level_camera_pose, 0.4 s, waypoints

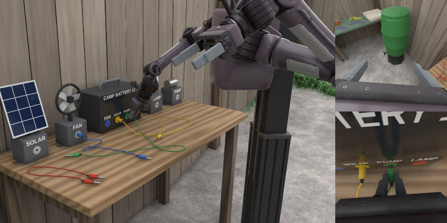R -169 581 1708, -44 85 31, 56 -1 83, 15. L 46 139 793, -79 50 -35, -33 13 93, 110. Base. Camera 635, 1 31 95, 100 -2 0
R458645677456585531556499583015 L512535448421550465467513593110 B500500500

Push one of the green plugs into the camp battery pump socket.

R455645679454583532557500582000 L511535449421550465467514593110
